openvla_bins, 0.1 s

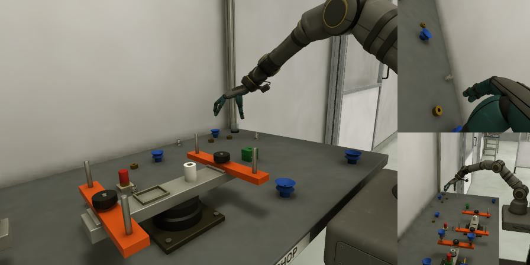R 111 -65 838, -10 91 39, -99 -15 8, 81, tips 12 -9 104, 18 87 105, 4 88 105. Base. Camera 247, -6 -97 -23

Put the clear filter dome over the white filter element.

133 127 144 130 143 133 255 128 128 128 128 128 128 128 128 128 128 128 128
